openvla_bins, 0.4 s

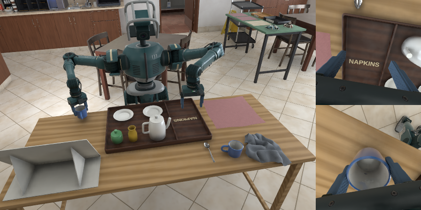R -510 43 1407, 3 84 55, 69 -42 59, 72. L 187 2 1174, 4 82 57, -100 7 -4, 93. Base. Camera 863, -4 -83 -56

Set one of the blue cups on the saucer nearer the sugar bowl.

135 110 114 128 156 145 154 128 128 128 128 128 128 216 128 128 128
